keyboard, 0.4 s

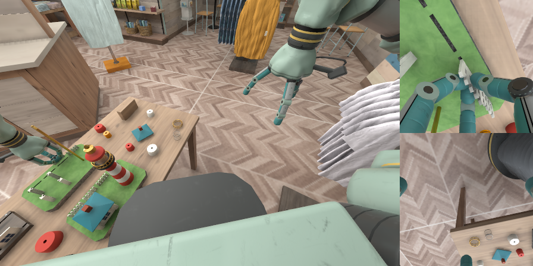R 217 256 324, 0 100 0, -92 0 -39, 142, tips 0 -82 147, 71 41 147, -71 41 147. L -637 538 275, 2 100 6, -93 0 37, 0, tips 0 14 144, 4 -1 145, -6 -1 145. Base. Camera 1338, 0 79 62, 100 0 0

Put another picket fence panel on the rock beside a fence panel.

L> d3 f8 s1 k1 z15
